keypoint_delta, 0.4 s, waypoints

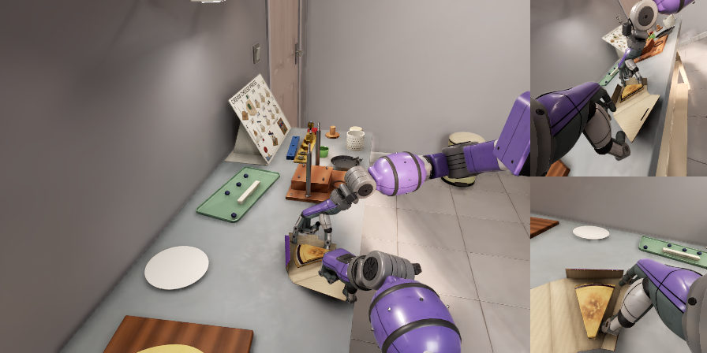R 105 689 865, -18 91 -36, -91 -1 42, 55, tips 18 -1 124, 16 93 126, 6 43 73, -10 41 65. L 143 638 650, -12 97 22, 44 25 -86, 27, tips 16 -18 106, 16 -76 107, 6 -43 74, -10 -40 66. Base. Camera 703, -2 48 88, 100 3 0

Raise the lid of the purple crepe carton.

R500508499507501499499502502t498500500i500502499m500500499r500500500 L504529487505502494501501502t500500500i500500500m500500500r500500500 B500500500
